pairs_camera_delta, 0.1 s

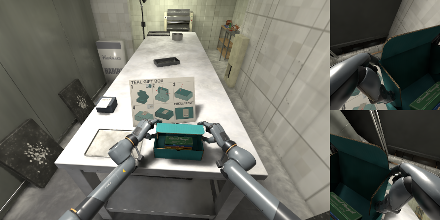R 187 104 738, -48 1 88, -15 -99 -7, 35, tips 17 11 124, 27 81 125, 6 44 74, -13 40 66. L -41 92 750, 58 7 81, -23 97 9, 34, tips 17 -11 124, 27 -81 125, 6 -44 75, -13 -40 67. Base. Head 3 38. Camera 683, 0 -79 -62

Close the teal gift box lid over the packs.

R: position x=+4 y=-3 z=-1 rotation rx=-2.5 ry=+0.3 rz=-0.4 grip=+12 thumb thumb_x=+0 thumb_y=-11 thumb_z=-1 index index_x=+1 index_y=+9 index_z=+0 middle middle_x=+0 middle_y=+0 middle_z=+0 ring ring_x=+0 ring_y=+0 ring_z=+0 | L: position x=+1 y=+0 z=+1 rotation rx=+0.0 ry=+0.0 rz=-0.1 grip=+1 thumb thumb_x=+0 thumb_y=+1 thumb_z=+0 index index_x=+0 index_y=+0 index_z=+1 middle middle_x=+0 middle_y=+0 middle_z=+0 ring ring_x=+0 ring_y=+0 ring_z=-1 | base forward=+0 left=+0 turn_left=+0.0
